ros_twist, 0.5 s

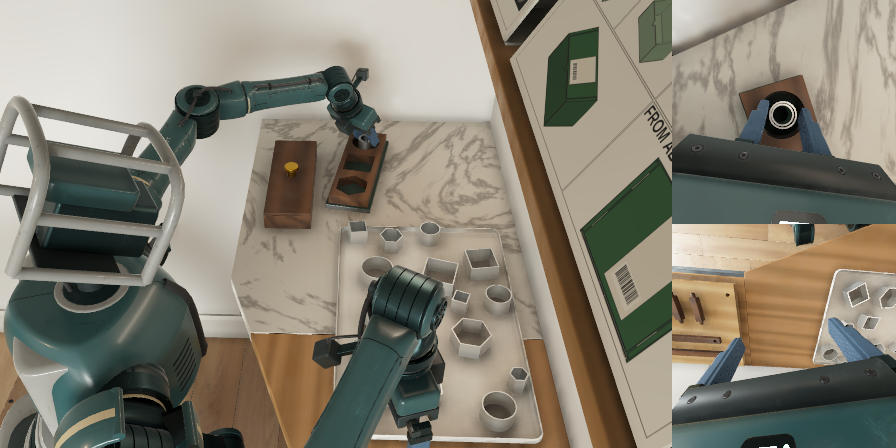R 370 -300 247, 0 0 -100, 0 100 0, 110. L 614 578 49, 42 26 -87, 54 -84 1, 40. Base. Camera 162 -763 986, 21 73 -65, 96 -27 0

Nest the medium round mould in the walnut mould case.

right_twist: {linear: {x: 0.000, y: 0.000, z: 0.000}, angular: {x: 0.00, y: 0.00, z: 0.00}}
right_gripper: {position: 0.110}
left_twist: {linear: {x: 0.006, y: -0.051, z: 0.062}, angular: {x: 0.00, y: 0.00, z: -0.09}}
left_gripper: {position: 0.051}
cmd_vel: {linear: {x: 0.000, y: 0.000}, angular: {z: 0.000}}
